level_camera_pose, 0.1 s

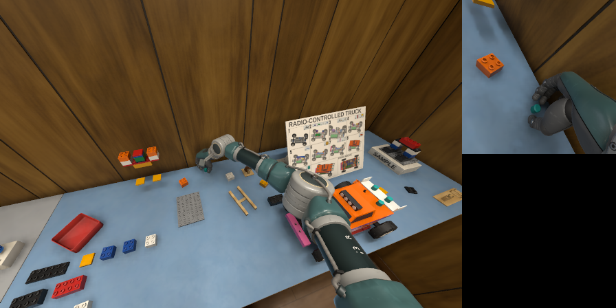R -126 559 504, -3 100 1, -80 -3 60, 27, tips 15 26 124, 24 67 125, 7 68 125, -10 40 66, -22 39 60. Base. Camera 1397, 0 68 74, 100 0 0
R469640376497600501420497560027t500500500i500500500m500500500r500500500l500500500 B500500500

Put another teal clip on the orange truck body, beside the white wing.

R469640376497600501420497560019t500505500i499495500m500495500
